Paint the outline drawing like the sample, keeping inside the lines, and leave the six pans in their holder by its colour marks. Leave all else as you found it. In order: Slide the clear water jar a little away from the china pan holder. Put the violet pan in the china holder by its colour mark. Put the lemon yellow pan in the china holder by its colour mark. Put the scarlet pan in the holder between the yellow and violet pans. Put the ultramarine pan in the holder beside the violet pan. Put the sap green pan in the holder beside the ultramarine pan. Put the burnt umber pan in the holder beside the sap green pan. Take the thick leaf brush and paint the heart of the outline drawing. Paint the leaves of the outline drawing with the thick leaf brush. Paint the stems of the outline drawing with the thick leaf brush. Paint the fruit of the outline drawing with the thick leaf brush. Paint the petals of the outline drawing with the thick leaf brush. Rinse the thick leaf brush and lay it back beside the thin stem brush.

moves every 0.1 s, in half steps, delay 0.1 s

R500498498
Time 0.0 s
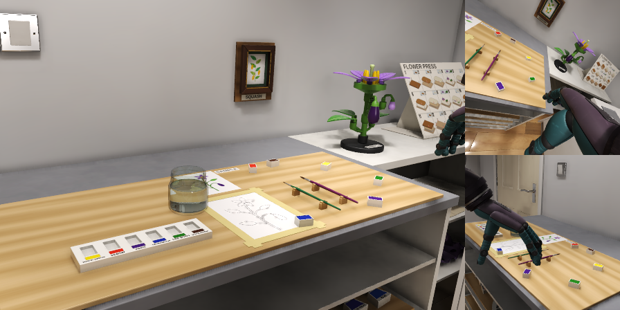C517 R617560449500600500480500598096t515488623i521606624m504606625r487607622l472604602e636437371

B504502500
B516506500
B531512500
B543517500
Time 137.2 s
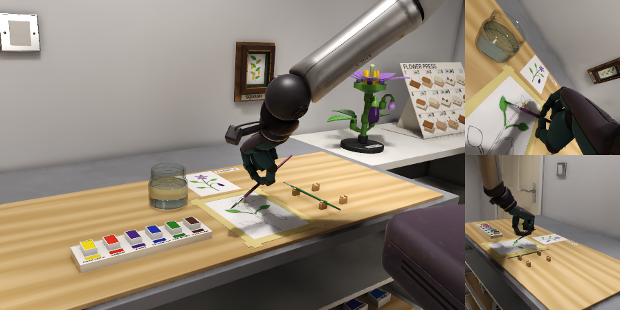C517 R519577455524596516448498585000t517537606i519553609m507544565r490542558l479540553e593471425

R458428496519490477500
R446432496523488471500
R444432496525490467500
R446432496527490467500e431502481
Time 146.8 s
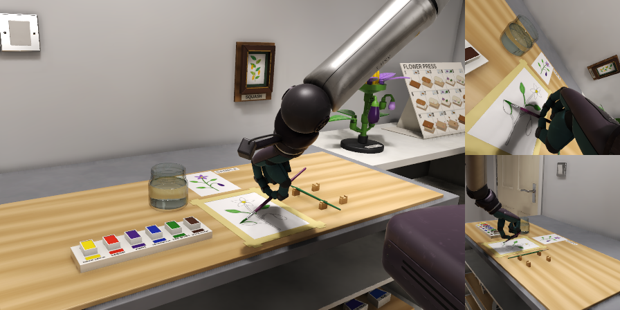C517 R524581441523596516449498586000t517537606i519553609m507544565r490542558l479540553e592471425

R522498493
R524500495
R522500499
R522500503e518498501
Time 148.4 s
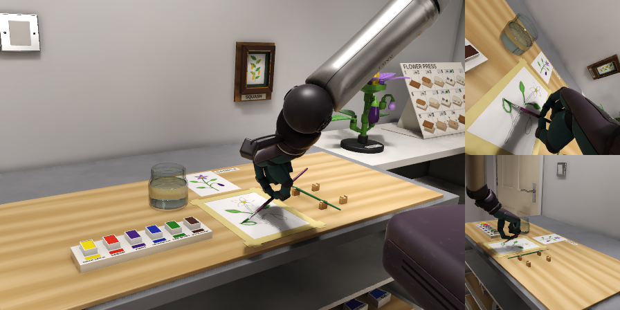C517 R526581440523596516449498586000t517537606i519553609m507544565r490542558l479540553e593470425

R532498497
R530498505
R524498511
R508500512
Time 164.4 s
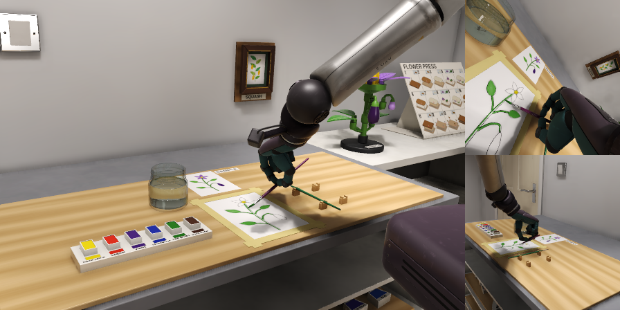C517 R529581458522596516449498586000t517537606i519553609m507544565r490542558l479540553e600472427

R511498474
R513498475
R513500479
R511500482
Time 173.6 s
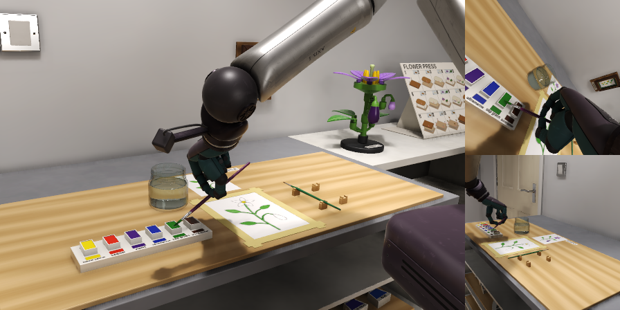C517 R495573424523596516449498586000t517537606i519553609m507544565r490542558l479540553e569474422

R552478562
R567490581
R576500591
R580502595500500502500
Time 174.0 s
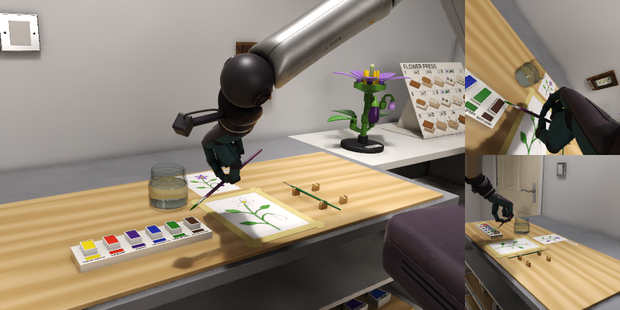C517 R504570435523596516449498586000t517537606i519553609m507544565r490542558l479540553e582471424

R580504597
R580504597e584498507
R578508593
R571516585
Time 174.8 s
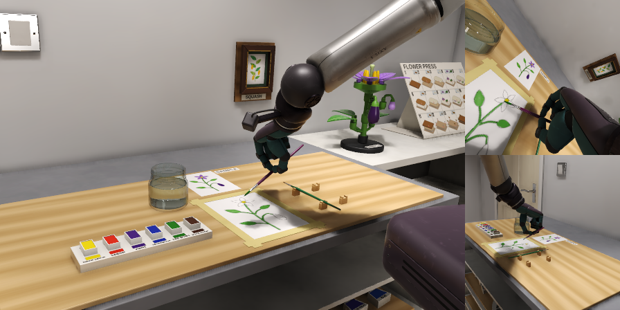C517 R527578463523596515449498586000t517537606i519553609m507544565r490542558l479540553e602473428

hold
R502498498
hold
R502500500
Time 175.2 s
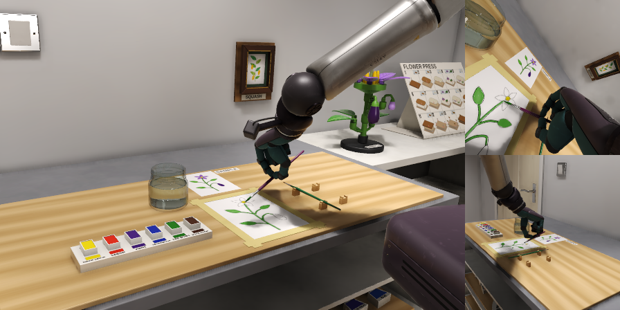C517 R527579464523596515449498586000t517537606i519553609m507544565r490542558l479540553e601474428

R502504500
R502508500
R504510500
R506508498
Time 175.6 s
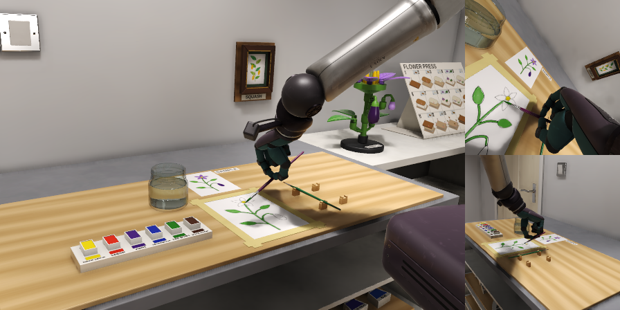C517 R527580464522596515449498586000t517537606i519553609m507544565r490542558l479540553e601474429

R506504490
R509500480
R509498474
R509498474e506498498
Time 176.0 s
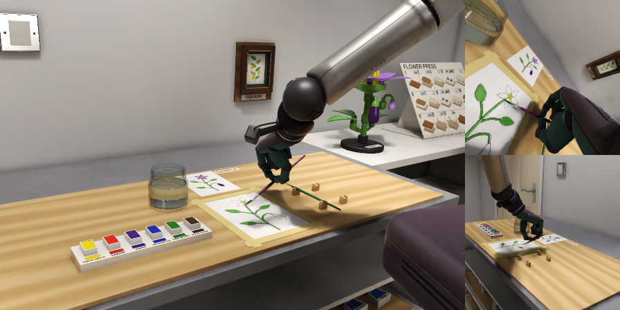C517 R528581463522596515449498586000t517537606i519553609m507544565r490542558l479540553e601475429

R509498476
R511500474
R511500474
R511498474
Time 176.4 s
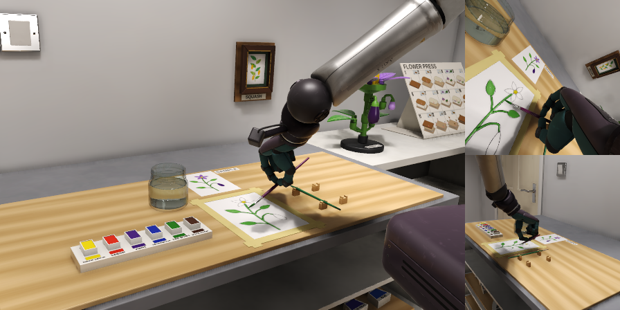C517 R529581458522596516449498586000t517537606i519553609m507544565r490542558l479540553e602473428

R511498474
R511498474
R511500478
R511498484
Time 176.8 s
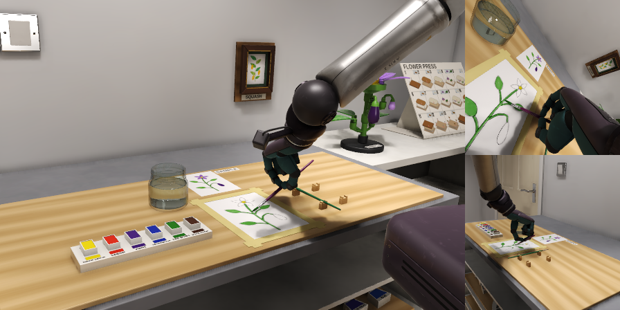C517 R531581453522596516449498586000t517537606i519553609m507544565r490542558l479540553e602472426

R511498484
R511498480
R513500477
R515500475
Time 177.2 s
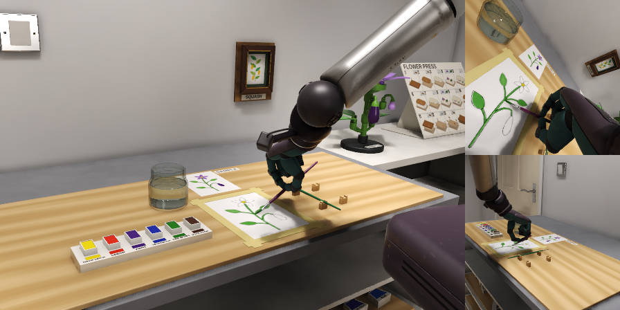C517 R533581450522596516449498586000t517537606i519553609m507544565r490542558l479540553e603471425

R517498477
R517498479
R515498481e508498498
R511500482
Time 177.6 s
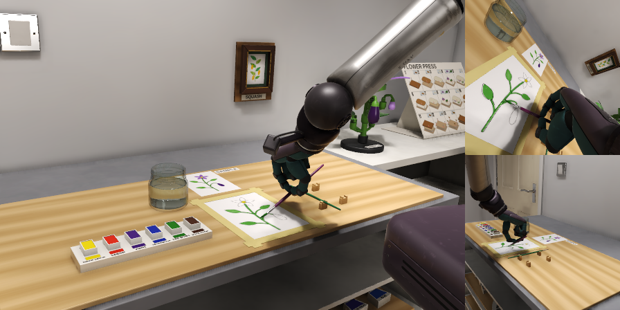C517 R535581447522596516449498586000t517537606i519553609m507544565r490542558l479540553e604469424

R511500480
R515498479
R517498479
R515498481
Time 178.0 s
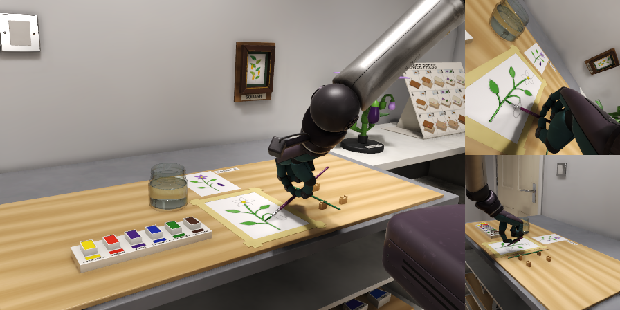C517 R537581443522596516449498586000t517537606i519553609m507544565r490542558l479540553e604469423

R515500481
R517498481
R517498479
R517498479
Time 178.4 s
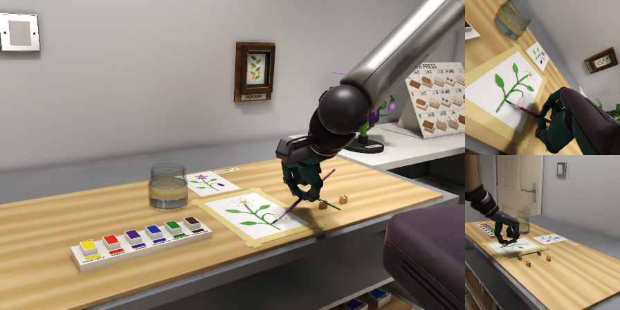C517 R539581440522596516449498586000t517537606i519553609m507544565r490542558l479540553e605468422

R517500479
R517500479
R511496484
R504492492
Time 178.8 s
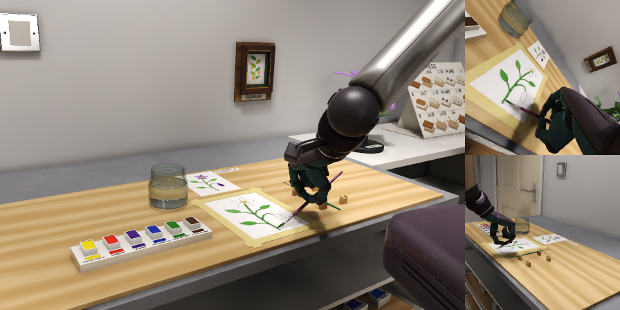C517 R543581436522596516449498586000t517537606i519553609m507544565r490542558l479540553e606466420

R500488498
R498484500e508492488
R494464500500498498500e509480474
R484446503504498496500e504468460
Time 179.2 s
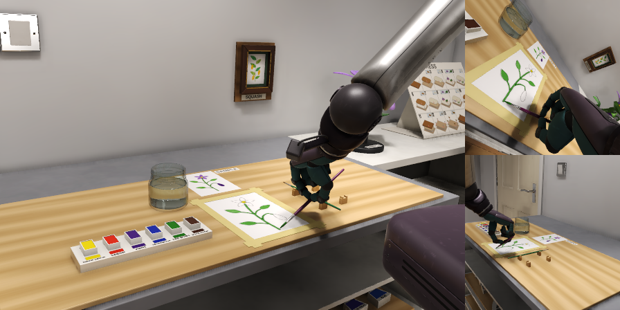C517 R542580436522596516449498586000t517537606i519553609m507544565r490542558l479540553e606465419

R455436512511496486500e469472471
R425436521517492479500e436490491
R403438528519490473500
R399440530521490473500
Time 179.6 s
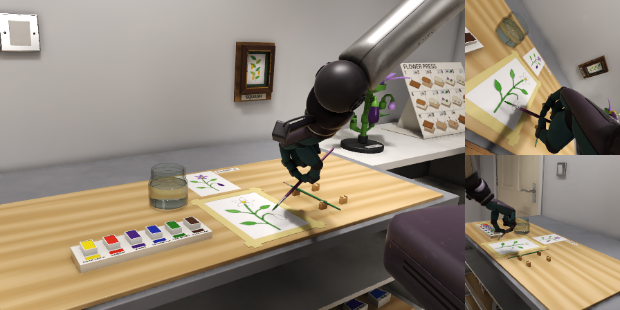C517 R533568439530592523446497584000t517537606i519553609m507544565r490542558l479540553e598461415

R401442530523490473500
R401442528523490473500
R401442528523488471500
R403442530521488471500
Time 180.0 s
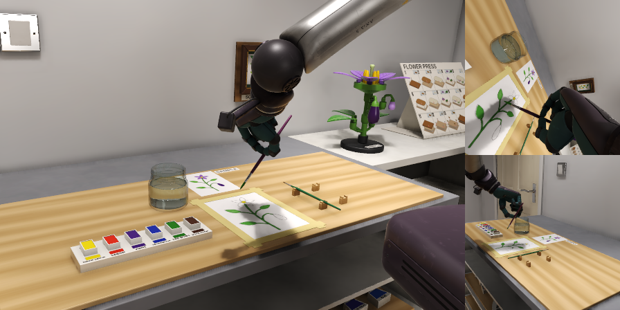C517 R515557446544582537440496580000t517537606i519553609m507544565r490542558l479540553e581464416

R405448532521490475500
R405456534519492479500e418542507
R406472536515494485500
R414488537508496490500
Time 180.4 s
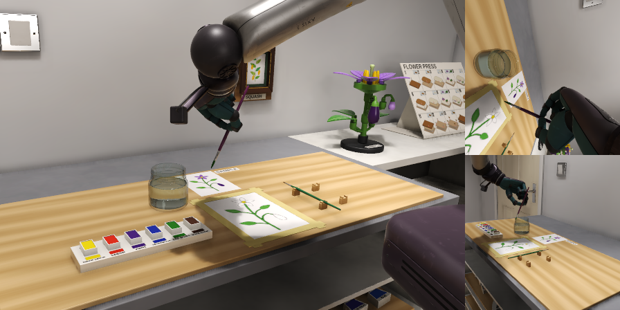C517 R500549451553570548435497576000t517537606i519553609m507544565r490542558l479540553e570469417

R427498535
R439504530
R463504521
hold
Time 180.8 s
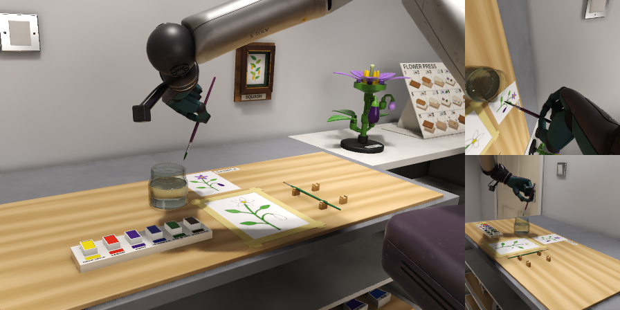C517 R484548459555566551434498575000t517537606i519553609m507544565r490542558l479540553e557478418

hold
R502496498
hold
R500500496
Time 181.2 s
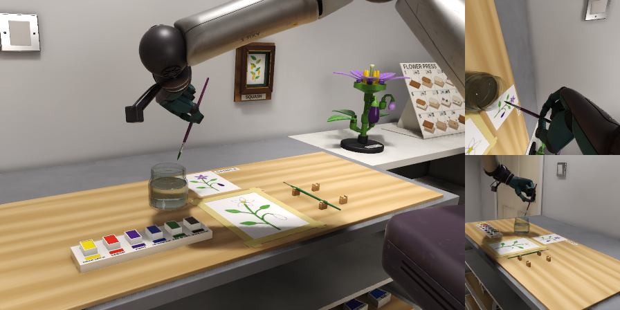C517 R483548459555566551434497575000t517537606i519553609m507544565r490542558l479540553e557478418

R494518490
R489538486502500500500
R483556481
R481562479
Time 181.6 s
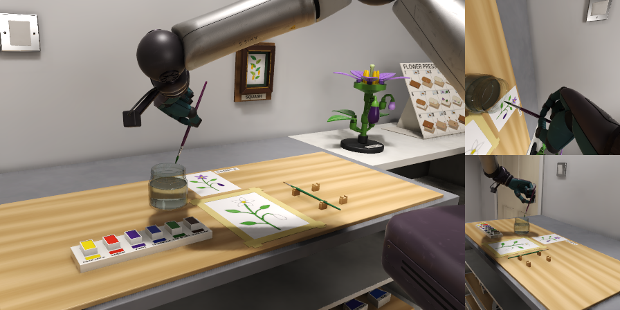C517 R482551458555566551434497575000t517537606i519553609m507544565r490542558l479540553e555480418

R481560477
R483550481
R482532495
R486514505
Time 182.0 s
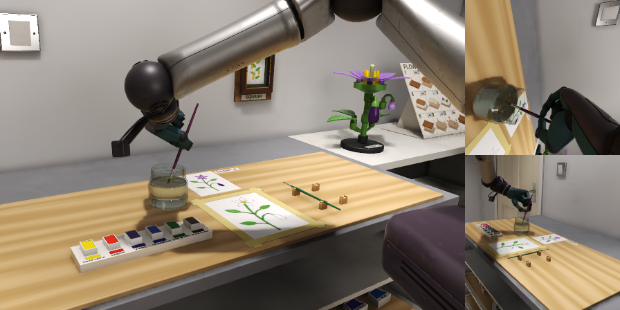C517 R477563455555565552434497575000t517537606i519553609m507544565r490542558l479540553e547488418

R504502494
R521498479
R510496490
R492496510
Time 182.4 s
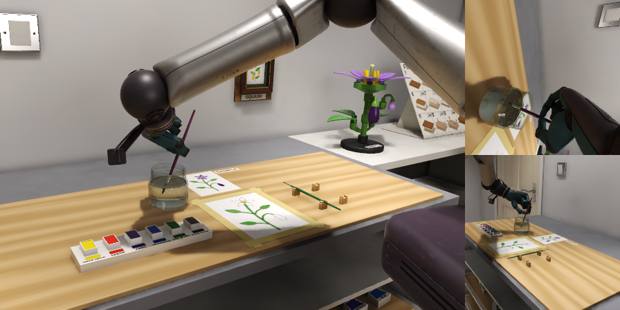C517 R478564453555566552434497575000t517537606i519553609m507544565r490542558l479540553e548487418

R496500504
R513500487
R508496492
R492496512
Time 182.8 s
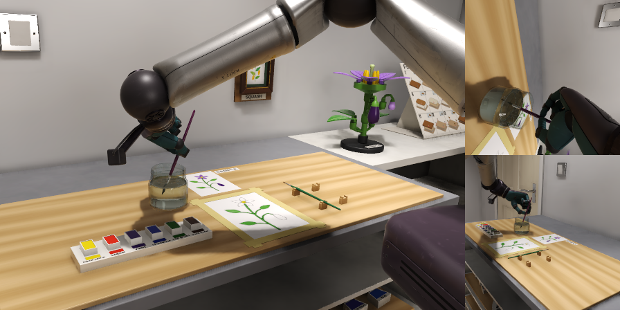C517 R477564454555566552434497575000t517537606i519553609m507544565r490542558l479540553e547487418

R496498504
R513500487e504500504
R510496492
R494498512
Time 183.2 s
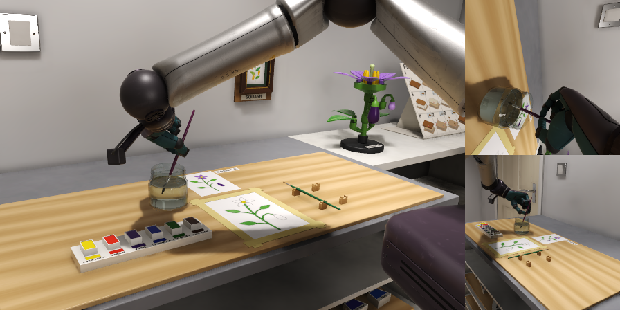C517 R477564454555566552434497575000t517537606i519553609m507544565r490542558l479540553e547487418

R496498504
R513500487
R508496490
R494496510
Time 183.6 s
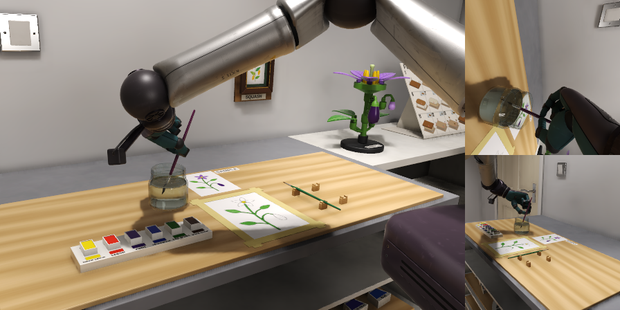C517 R478564453555566552434497575000t517537606i519553609m507544565r490542558l479540553e548487418

R496498506
R513500487
R508498492
R492496510
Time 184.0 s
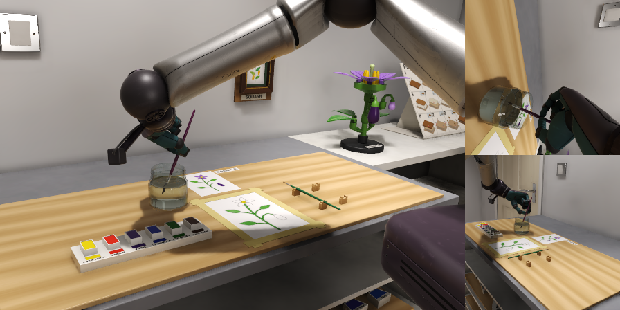C517 R477564454555566552434497575000t517537606i519553609m507544565r490542558l479540553e547488418

R496498506
R513500485
R517498485
R506492500
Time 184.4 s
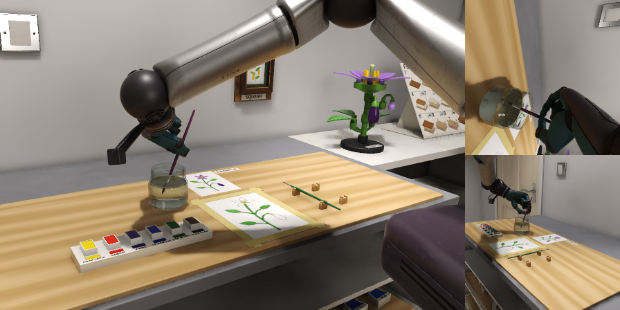C517 R478564453555566552434497575000t517537606i519553609m507544565r490542558l479540553e548487418

R503472516
R513448521
R525422523
R529414515
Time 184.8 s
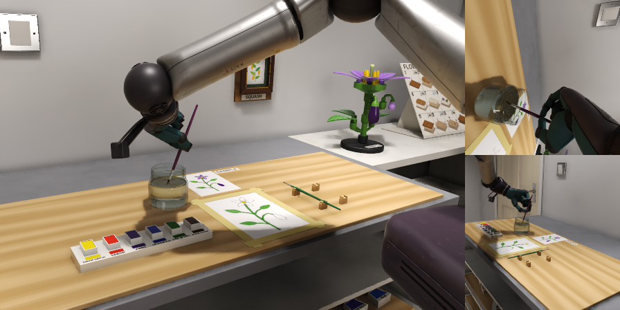C517 R479558456555566552434497575000t517537606i519553609m507544565r490542558l479540553e551483418

R515432473
R499462424498502502500e497482480
R488496393492504512500
R492522394485508519500
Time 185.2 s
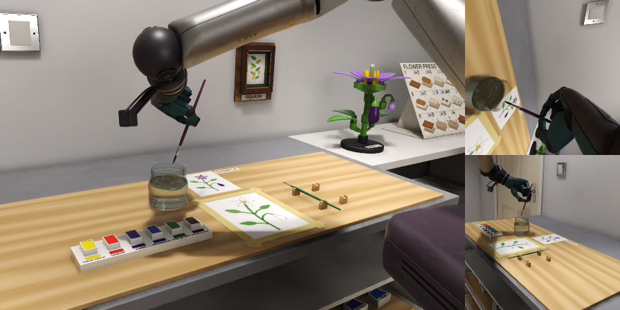C517 R481548449554567551434496575000t517537606i519553609m507544565r490542558l479540553e553478415

R502538404479510527500
R506548412475512531500
R507552418473514533500
R507552420473514535500
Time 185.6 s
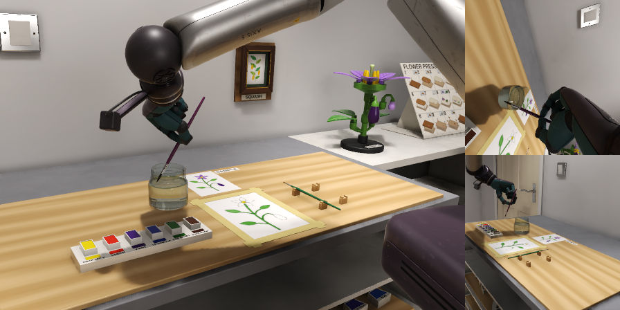C517 R480555432544581538439496579000t517537606i519553609m507544565r490542558l479540553e554478415

R507552420473514535500
R509552422475512533500
R509554436479510525500
R506552456485506519500e495524518
